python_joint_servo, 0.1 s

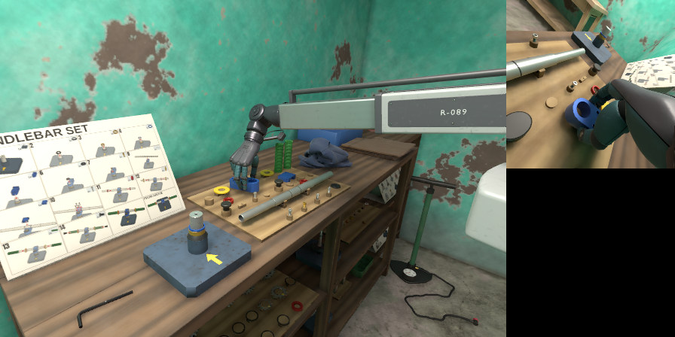R joints -15 80 273 36 -88 -104, 705 292 39, 0 0 -100, -42 91 0, 38, tips 15 19 122, 24 72 123, 7 72 123, -8 28 68, -16 30 59. Torso joints 687. Base. Camera -53 769 433, 78 -51 -36, -55 -84 2
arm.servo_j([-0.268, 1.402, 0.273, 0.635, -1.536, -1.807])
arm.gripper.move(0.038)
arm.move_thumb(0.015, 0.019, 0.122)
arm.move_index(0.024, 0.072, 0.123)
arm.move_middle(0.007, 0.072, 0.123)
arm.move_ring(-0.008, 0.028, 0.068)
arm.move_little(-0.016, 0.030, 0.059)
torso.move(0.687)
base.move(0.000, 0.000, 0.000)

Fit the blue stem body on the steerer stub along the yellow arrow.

arm.servo_j([-0.272, 1.437, 0.266, 0.644, -1.558, -1.776])
arm.gripper.move(0.024)
arm.move_thumb(0.018, 0.050, 0.112)
arm.move_index(0.022, 0.054, 0.119)
arm.move_middle(0.006, 0.056, 0.118)
arm.move_ring(-0.008, 0.028, 0.065)
arm.move_little(-0.016, 0.031, 0.058)
